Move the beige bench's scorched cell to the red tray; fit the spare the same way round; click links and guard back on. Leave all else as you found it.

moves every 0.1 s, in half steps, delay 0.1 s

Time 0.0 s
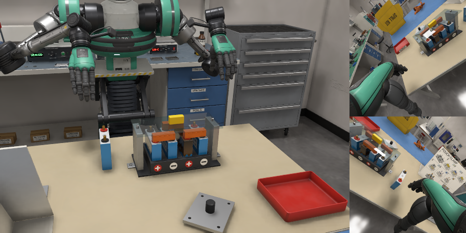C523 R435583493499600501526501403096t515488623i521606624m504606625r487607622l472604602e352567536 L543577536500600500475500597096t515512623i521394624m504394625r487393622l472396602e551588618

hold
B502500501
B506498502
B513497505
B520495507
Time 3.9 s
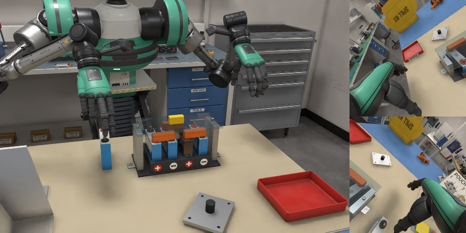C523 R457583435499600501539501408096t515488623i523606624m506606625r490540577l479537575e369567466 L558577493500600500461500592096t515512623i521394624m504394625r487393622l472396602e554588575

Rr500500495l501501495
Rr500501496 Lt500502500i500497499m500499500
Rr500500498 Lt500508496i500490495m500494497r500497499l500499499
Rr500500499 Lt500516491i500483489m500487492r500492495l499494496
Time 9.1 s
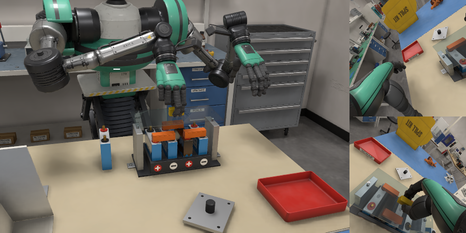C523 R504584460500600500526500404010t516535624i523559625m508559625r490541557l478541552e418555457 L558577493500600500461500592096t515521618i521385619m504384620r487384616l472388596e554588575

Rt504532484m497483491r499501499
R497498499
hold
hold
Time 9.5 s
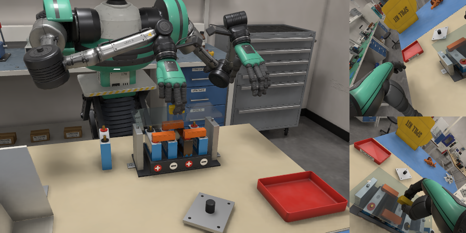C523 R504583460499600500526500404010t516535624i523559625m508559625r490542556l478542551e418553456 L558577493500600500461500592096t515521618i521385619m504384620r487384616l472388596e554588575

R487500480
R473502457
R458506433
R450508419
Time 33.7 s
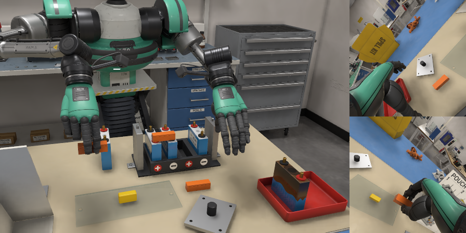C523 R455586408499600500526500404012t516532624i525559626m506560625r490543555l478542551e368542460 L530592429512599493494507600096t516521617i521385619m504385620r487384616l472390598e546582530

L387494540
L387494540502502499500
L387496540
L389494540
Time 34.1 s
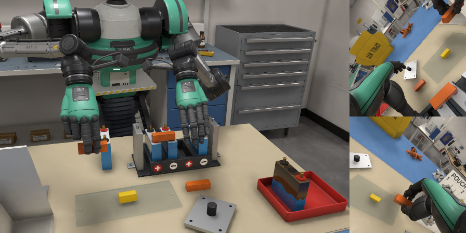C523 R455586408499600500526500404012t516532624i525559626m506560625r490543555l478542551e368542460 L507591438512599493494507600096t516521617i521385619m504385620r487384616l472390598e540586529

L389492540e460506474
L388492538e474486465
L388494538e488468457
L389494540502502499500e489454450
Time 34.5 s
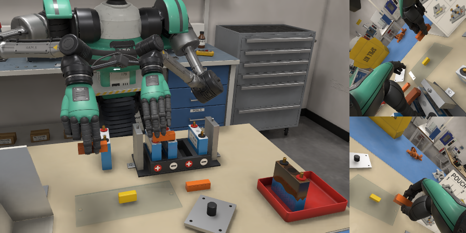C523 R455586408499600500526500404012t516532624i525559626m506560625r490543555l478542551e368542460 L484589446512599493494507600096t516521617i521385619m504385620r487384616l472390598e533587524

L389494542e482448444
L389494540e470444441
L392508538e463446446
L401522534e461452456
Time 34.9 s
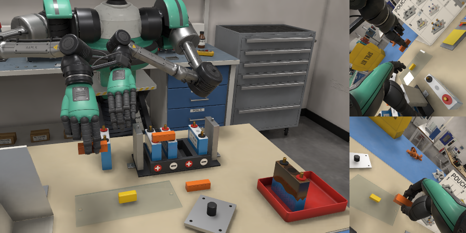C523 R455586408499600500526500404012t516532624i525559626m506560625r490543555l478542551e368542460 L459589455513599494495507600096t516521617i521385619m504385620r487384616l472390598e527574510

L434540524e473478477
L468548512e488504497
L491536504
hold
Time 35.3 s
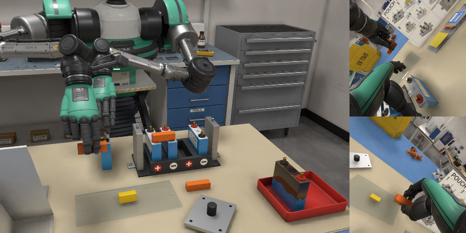C523 R455586408499600500526500404012t516532624i525559626m506560625r490543555l478542551e368542460 L450597458513599494495507600096t516521617i521385619m504385620r487384616l472389598e523571507

hold
hold
L500514500502500499500
L502530499
L504542500
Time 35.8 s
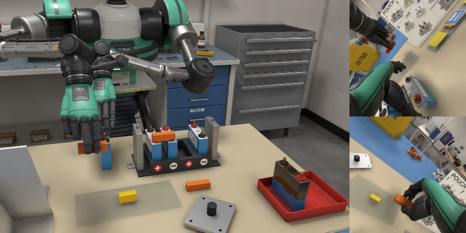C523 R455586408499600500526500404012t516532624i525559626m506560625r490543555l478542551e368542460 L449599458513599495495506600096t516521617i521385619m504385620r487384616l472389598e523573509

L504542498t500498501i500502501m500502501r500502502l500508505
L502540499499498498500t500493505i500507505m500508505r500508505l500512508
L500532500t500490506i500511506m500512505r500512505l500513507
L498518501t500490505i500512505m500512504r500513503l500509504
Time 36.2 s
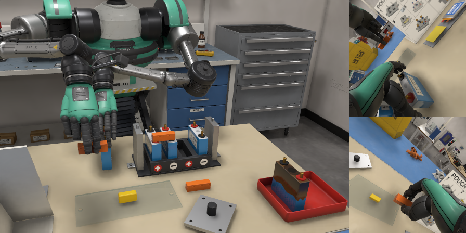C523 R455586408499600500526500404012t516532624i525559626m506560625r490543555l478542551e368542460 L450607458513599495495506600096t515519619i521387620m504387622r487387618l472398603e524576510

L500508500t500488503i500515503m500511502r500511501l500502501
Lt500498500i500511500m500501500r500511500l500502501
Lr500500501
Lt500486504i499499501m501506501r501504501l500498499
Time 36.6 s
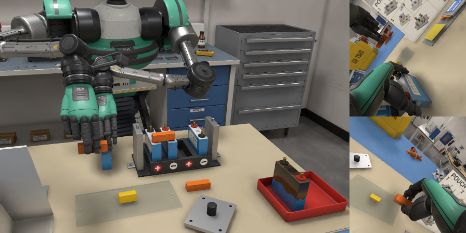C523 R455586408499600500526500404012t516532624i525559626m506560625r490543555l478542551e368542460 L450609458513599494495506600096t515512623i521405626m503396625r487399621l472404607e524577511

Lt500467505i499508503m501510501r501506501
Lt501453503i499518503m500514501r501506501
L502500499t501456502m501517501r501509502
Lt500460500i499513499m502524500r502513502l500501501
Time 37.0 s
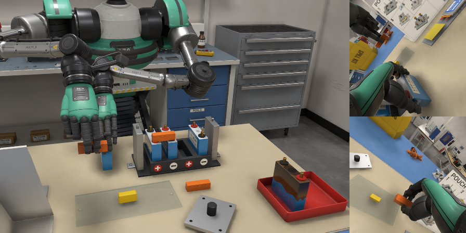C523 R455586408499600500526500404012t516532624i525559626m506560625r490543555l478542551e368542460 L450609459513599495495506600087t516504625i521412628m503392625r486396621l472403606e524577511

Lt499463500i498507499m502527501r502514503
Lt498463500i498505499r503515503
L500498500m503527500
L500488500
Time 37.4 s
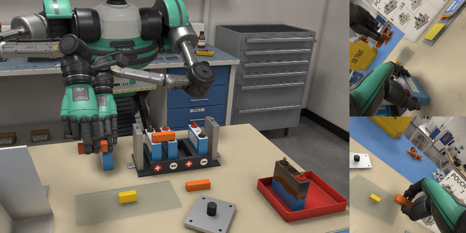C523 R455586408499600500526500404012t516532624i525559626m506560625r490543555l478542551e368542460 L450609458513599495495506600081t517501626i522418628m501391625r485394621l472405607e524577511

L500474500t496464499
L500448500e498476486
L498424501
L498396501498502501500
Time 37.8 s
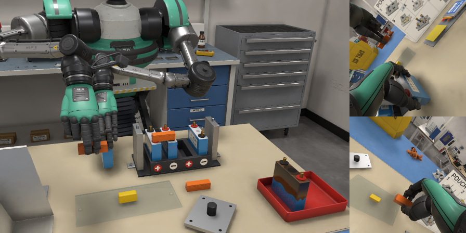C523 R455586408499600500526500404012t516532624i525559626m506560625r490543555l478542551e368542460 L450605458513599495494506600081t517500626i522418628m502391624r485394621l472405607e524575510

L503386501500508500500t495465499m504528500r504515503e505432467
L516388502499526498500e547402473
L534402503499546498500e583394495
L545426504500562500500e598430525
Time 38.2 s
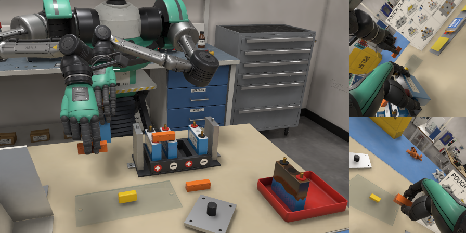C523 R455586408499600500526500404012t516532624i525559626m506560625r490543555l478542551e368542460 L451584458513599494502506600081t516500626i522418628m502391624r486394621l472405607e526562504

L550446504501570502500e596470545
L552464504501572502500t495465500r503516503e587496556
L551474502498572501500e576504559
L551482502498572501500e561506556
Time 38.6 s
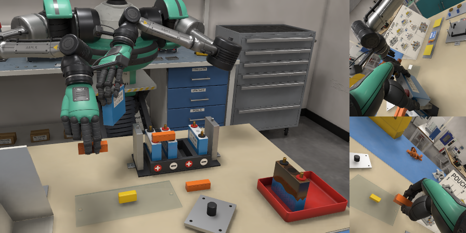C523 R456586408499600500526500404012t516532624i525559626m506560625r490543555l478542551e368542460 L462572459508599489552505585081t515501626i522418628m503391624r486393621l472405607e548553514

L551484502501572502500
L551488502501570502500
L551490502501570502500m503529501r503517503
L552492499501572502500
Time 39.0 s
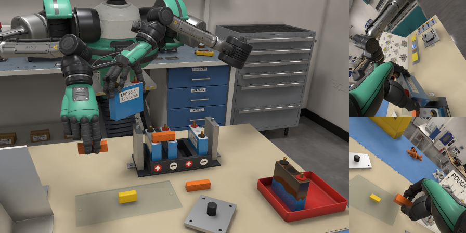C523 R455586408499600500526500404012t516532624i525559626m506560625r490543555l478542551e368542460 L472570459502599487587505550082t514501626i522418628m503391625r486393621l472405607e556555522

L552492499501572502500
L550494500501572502500
Ri496484494m499489495 L550492500501572502500
L550492500501572502500t497465500i497503500r503518503
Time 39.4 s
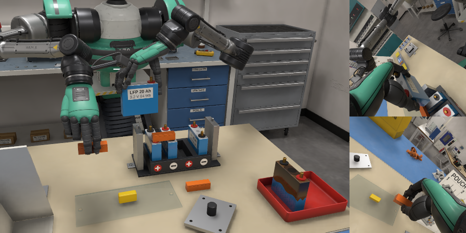C523 R455586408499600500526500404012t516532624i525559626m506560625r490543555l478542551e368542460 L481569459495599488600506507082t514501626i522418628m503391625r486393621l472405607e556556522

L550494500500572500500
L550496500500572500500
L548498501500572500500e478466468
L548500501500572500500e484446472
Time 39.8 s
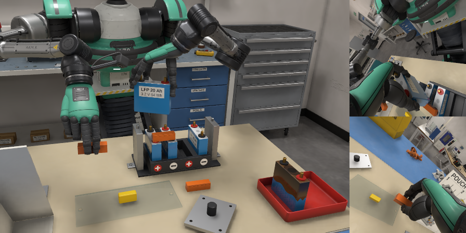C523 R455586408499600500526500404012t516533624i523560626m505560625r490543555l478542551e368542460 L491569459489599492590506458082t514501626i521418628m503391625r486393621l472405607e551554517

L548504499500570500500e484438474
L546510500502570499500t498466500m504530500r503519503e484428479
L544518501502570499500e483404481
L546532500500568500500e478390484
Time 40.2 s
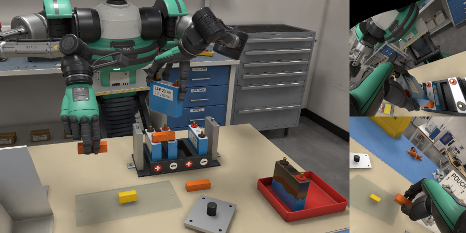C523 R455586408499600500526500404012t516533624i523560626m505560625r490543555l478542551e368542460 L500570459486599499559507419082t514501626i521418628m503391625r486394621l472405607e548543512

L546548500500566500500e467408484
L539574500500554500500e471466484
Rt502527489i498483493 L528590499500538500500e480514485
L515590500500520500500e491534489
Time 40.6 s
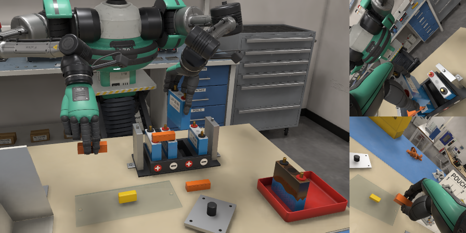C523 R455586408499600500526500404012t516533624i523560626m505560625r490543555l478542551e368542460 L510583459487599506514508401081t514501626i521418628m503391625r486394621l472405607e542528508

L504568500
L499536503
hold
hold
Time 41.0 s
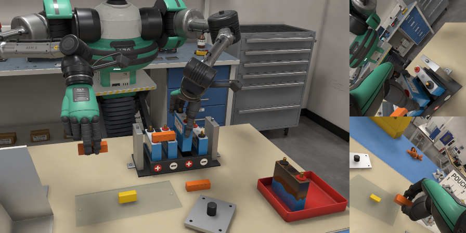C523 R456586408499600500526500404012t515533624i524559626m506560625r490543555l478542551e368542460 L512596459488599507508508401081t514501626i521418628m503391625r486394621l472405607e541533507

Lt498467500m503531500r503520504
L500496500
L502504499498502496500
L504512500497504493500
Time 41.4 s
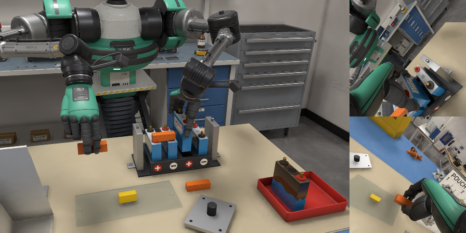C523 R455586408499600500526500404012t515533624i524559626m506560625r490543555l478542551e368542460 L512595459488599506508507401081t514502625i521419628m503392625r486395622l472405607e541533507

L503520503
L501522502
L501528502
L500532500
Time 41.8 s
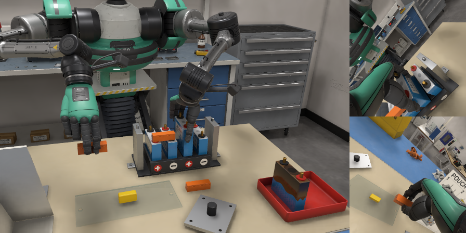C523 R455586408499600500526500404012t515533624i524559626m506560625r490543555l478542551e368542460 L512600459491599505507506400081t514502625i521419628m503392625r486395622l472405607e541534507

L501542497t499466500i497503499m504530500r503518503e490516491
L499536498
L500520500
hold
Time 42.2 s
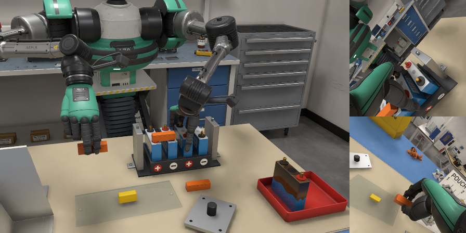C523 R456586408499600500526500404012t515533624i524559626m506560625r490543555l478542551e368542460 L512607459491599506507506400081t515502625i521419628m503392625r486395622l472405607e539537506

hold
hold
L500498500t499473501i498502500m502521501r503511502
L500500500499498498500t499490501i499501500m502509501r501505501l500499500
Lt500501500i500499500m500499500r500500501
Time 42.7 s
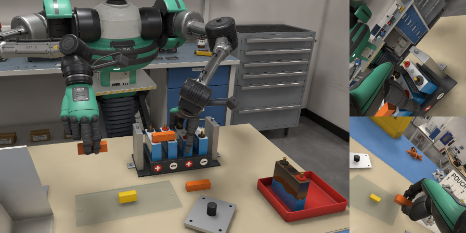C523 R455586408499600500526500404012t515533624i524559626m506560625r490543555l478542551e368542460 L512608459491599506507506400081t515502625i521419628m502392625r486394622l472405607e539538506

Lt500501500i500499500m500499499r500499500
Lt500501500i500498500m500499499r500499499l500498499
R503500503 Lt500501500i499497500m500499498r500499499l500498499
R520498515 Lt500505499i499492501m501496497r500496497l500495498
R542498532 L500498500t500513495i499474495m501490493r501494496l500489493
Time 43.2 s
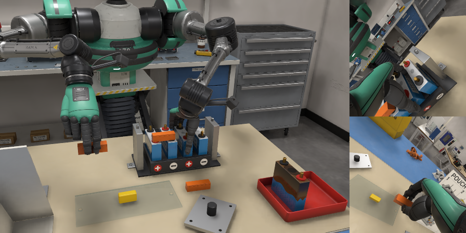C523 R456586408499600500526500404012t515533624i524559626m506560625r490543555l478542551e368542460 L512608459492600506507506400087t515505625i522417628m502389624r486391620l472403606e539538506

R565500550 Lt500515494i499470491m502491494r501491494
R579502562 L500496500t500509495m501497497r501495497
R587504565499498498500e567502478 L501474502t500502499i500490496m501503502r501499500
R588504567e572500480 L503448501i500498498m500505503r501503502
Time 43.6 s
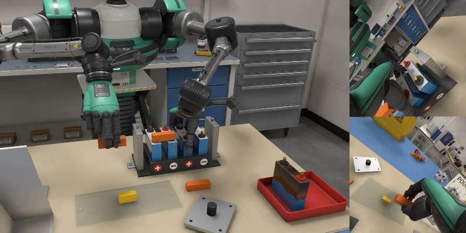C523 R467586417499600500526500404012t515533624i524559626m506560625r490543555l478542551e376543457 L512608459492600506508506400096t515520619i521391623m504380617r487383615l473395602e539538506

R588502567e580502483 L510422502m500505504r500504503
R586502567e586504487 L521412508500496500500m500504503r500503502l499497498
R588504567e588504492 L553430516500490500500i501497498
R588504567501500497500e591504498 L585458524500484500500
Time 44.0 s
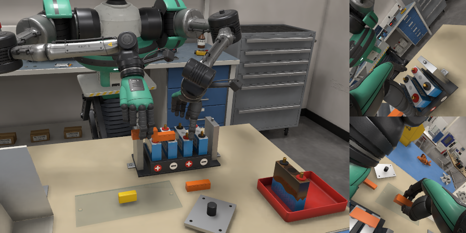C523 R485587430500600499527499404012t515533624i524559626m506560625r490543555l478542551e392543453 L514594460492600505509506401096t515518620i520392623m504386622r487386618l473395602e543531508

R590502568e591504504 L603480527500480500500
R588504567e594504510 L606490528500478500500
R585506565e594504516 L606490528500478500500
R579512562t504527488e588506521 L606490528500480500500e538494542
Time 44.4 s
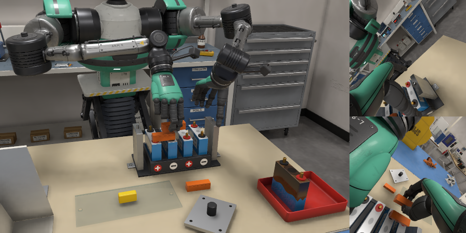C523 R504588444501600500527500404012t515533624i524559626m506560625r490543555l478542551e411544454 L533588465491600504522505403096t515518620i521392623m504387622r487387618l473395601e553528517

R559522546 L603490527500480500500e528488534
R536530528499500498500 L599490527500480500500e521484528
R516522513 L579494522500484500500e512484519
R504510505 L557496517502488499500e506490513
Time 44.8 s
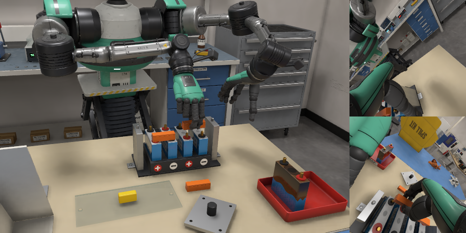C523 R517593454501600499527499404012t515532624i524559626m506560625r490543555l478542551e426547458 L557586471490599502537506407096t515518620i521392623m504387622r487387618l473395601e560525526

L532496508e501494506
L512498503499498498500
L500500500
hold
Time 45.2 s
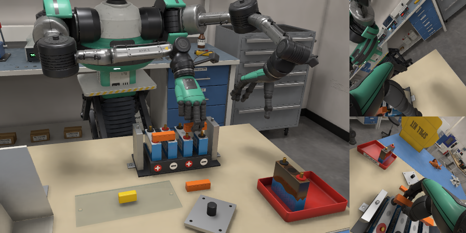C523 R517594454501600499527499404012t515532624i524559626m506560625r490543555l478542551e426546458 L563586473490599502541506409096t515518620i521392623m504387622r487387618l473395601e561525527

hold
hold
R500500500498500501500
R498504501496502502500
R498504501494504502500
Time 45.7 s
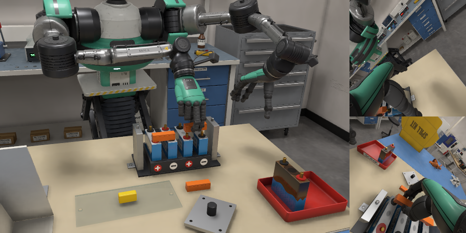C523 R517594454501600499527499404012t515532624i524559626m506560625r490543555l478542551e426546458 L563586473490600501541505409096t515518620i521392623m504387622r487387618l473395601e561525527

R500506500
R500512500
R498518501
R498522501
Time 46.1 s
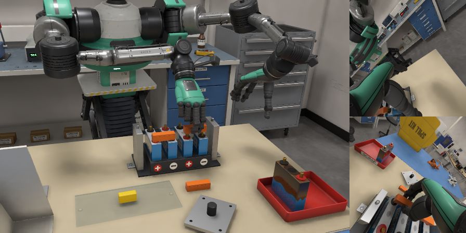C523 R517595454500600496525496403012t515532624i524559626m506560625r490543555l478542551e427547458 L563586473490600501541505409096t515518620i521392623m504387622r487387618l473395601e561525527

R500524500
R500526500
R500528500
R500530500500500500500
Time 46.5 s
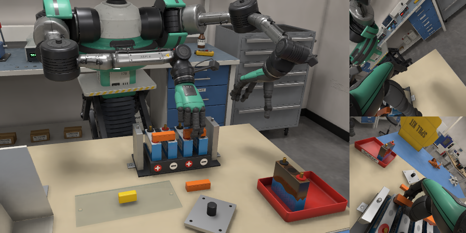C523 R517599454501600496525496403012t515532624i524559626m506559625r490543555l478542551e427549459 L563585473490600501541505409096t515518620i521392623m504387622r487387618l473395601e561525527

R500526500
R500518500
R500508500
R500500500
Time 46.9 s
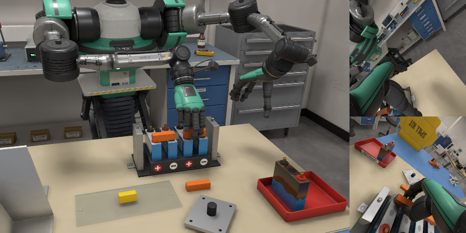C523 R517599454502600495525495403012t515532623i524559625m505559624r490543555l478542551e427549459 L562585473491600501541505409096t515518620i521392623m504387622r487387618l473395601e561525527

R500494500
R500492500
Rt503527489i497485494m500488494
hold
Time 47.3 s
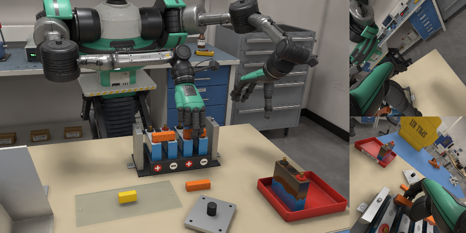C523 R517598454501600496525496403012t515532623i524559626m506559625r490543555l478542551e427549458 L563586473490600501541505409096t515518620i521392623m504387622r487387618l473395601e561525527

hold
R500496500t501514496i499492497m500494497
Rt501500500i501500500m499500500
Rt500499500i500501500m499501500
Rt500499500i500502500m500502500
Rt500499500i499502500m500502500
R498496501t500498500i500503500m500503500
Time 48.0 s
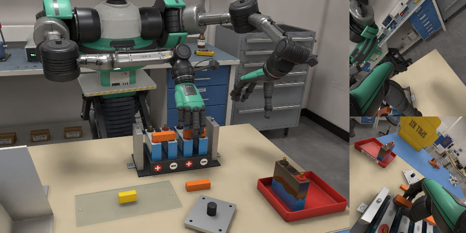C523 R517598454501600496525496403017t515529624i524560626m506561625r490543555l478542551e427549458 L563586473490600501541505409096t515518620i521392623m504387622r487387618l473395601e561525527

R498478501t500493500i500509500m500507500r500499504l500499503
R499458494t500498500i500504500m500503500
R500456465501500502500t500495500i500507500m501506500r500498507l501498506e498474494
R503472431503502501500t500498500r500499504l501499503e495476493
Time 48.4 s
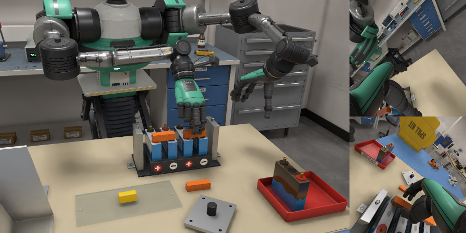C523 R517594453501600496525496403028t515524624i524567626m506567625r490542558l478541553e427547458 L563586473490600501541505409096t515518620i521392623m504387622r487387618l473395601e561525527

R503496407503502501500r500500504l500500503
R503516401504502500500r500500502l500500502
R504542409503502501500r500500502
R504564424503502501500r500500502l501500502
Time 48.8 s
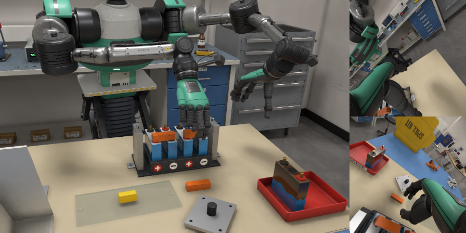C523 R518592437500600498524498403033t514523624i524571626m507570625r490541563l478540557e425545457 L563586473490600501541505409096t515518620i521392623m504387622r487387618l473395601e561525527

R504584448r500500502
R502592469l500500501e508536509
R501582487l500499501e506530508
R498562496
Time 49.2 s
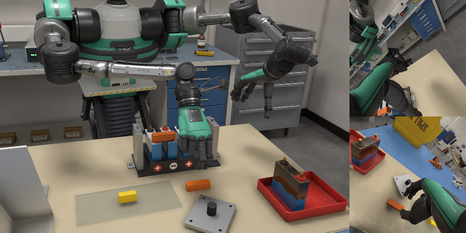C523 R518607425499600500523500403033t514522624i524571626m507570625r490541566l479540559e427551459 L563586473490600501541505409096t515518620i521392623m504387622r487387618l473395601e561525527

R499534503
R501512502
hold
hold
